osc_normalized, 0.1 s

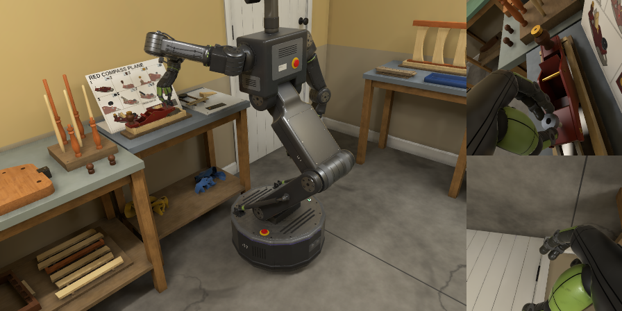R 181 -362 434, 81 -59 4, 15 13 -98, 70, tips 15 5 124, 24 89 125, 6 90 126, -10 40 66, -22 39 60. L 449 309 876, -1 1 -100, 22 -98 -1, 17, tips 15 -31 124, 24 -63 125, 6 -62 125, -10 -43 56, -22 -42 51. Base. Camera -1033 1173 1443, 67 -57 -48, -68 -73 -7

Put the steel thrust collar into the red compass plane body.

[0.000, 0.000, 0.000, 0.000, 0.000, 0.000, -0.45, 0.000, 0.000, 0.000, 0.000, 0.000, 0.000, 0.000, 0.000, 0.000, 0.000, 0.000, 0.000, 0.000, 0.000, 0.000, -0.001, 0.003, -0.008, 0.000, 0.000, 0.000, 0.96, 0.000, 0.000, 0.000, 0.000, 0.000, 0.000, 0.000, 0.000, 0.000, 0.000, 0.000, 0.000, 0.000, 0.000, 0.000, 0.000, 0.000, 0.000]
